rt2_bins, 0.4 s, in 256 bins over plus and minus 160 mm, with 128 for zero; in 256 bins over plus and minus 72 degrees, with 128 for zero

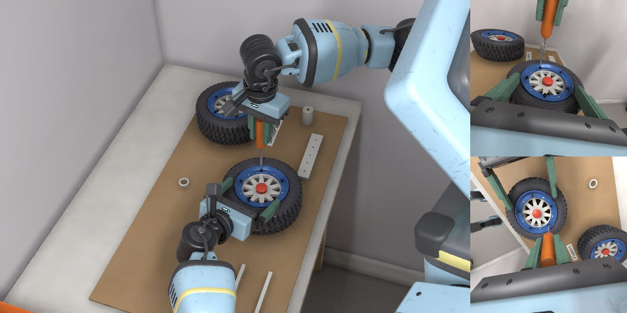R 572 -65 194, 0 1 -100, 100 9 0, 22. L 537 16 98, 10 -96 -27, -99 -11 0, 110. Base. Camera 43 627 1078, 45 -51 -74, -78 -63 -4

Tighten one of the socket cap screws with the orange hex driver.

0 127 127 128 127 128 217 255 128 128 128 128 128 128 1 128 128 128
